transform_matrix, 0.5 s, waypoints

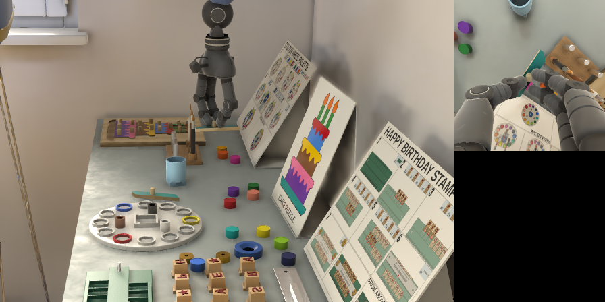R 663 -61 135, 1 0 -100, -48 88 0, 4, tips 0 -16 176, 15 12 178, -15 8 177. Camera 291 -1867 648, 21 93 -31, 98 -21 2
matrix: -0.879 -0.478 0.006 0.663 -0.478 0.879 0.001 -0.061 -0.006 -0.003 -1.000 0.135; gripper: 0.004; thumb: 0.000 -0.016 0.176; index: 0.015 0.012 0.178; middle: -0.015 0.008 0.177

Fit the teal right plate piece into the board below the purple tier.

matrix: -0.576 -0.817 -0.005 0.587 -0.817 0.576 -0.001 0.030 0.003 0.003 -1.000 0.189; gripper: 0.000; thumb: 0.000 -0.013 0.175; index: 0.015 0.009 0.177; middle: -0.015 0.006 0.177
